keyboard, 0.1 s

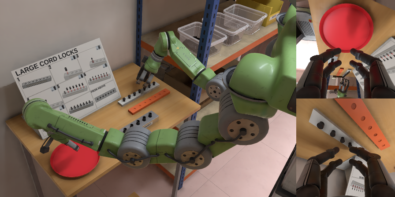R 6 871 1183, -42 91 2, -5 -1 -100, 23, tips 18 -22 146, 18 17 146, -18 16 145, -18 -17 146. L -238 839 754, 24 89 39, -85 0 52, 21, tips 18 19 146, 18 -19 146, -18 -18 146, -18 19 147. Base. Camera 943, 3 64 77, 100 -4 0

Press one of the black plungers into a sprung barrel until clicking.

R> d1 f3 w2 x8 index 0 3 2 middle 0 3 2 ring 0 -3 2
